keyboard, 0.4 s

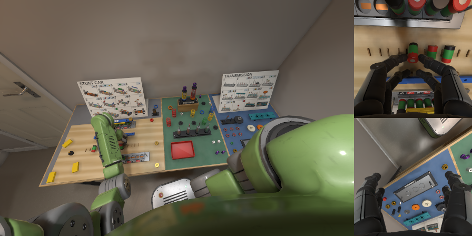R 517 614 170, 0 100 0, -90 0 44, 126, tips 18 -74 147, 18 74 147, -18 74 147, -18 -74 147. L -371 739 295, -5 100 -1, -99 -5 -11, 19, tips 18 17 146, 18 -18 147, -18 -12 145, -18 14 146. Base. Camera 791, 0 84 55, 100 0 0

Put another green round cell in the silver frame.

L> d3 r17 s5 i2 q5 x15 index 0 1 0 middle 0 1 -1 ring 0 -1 -1
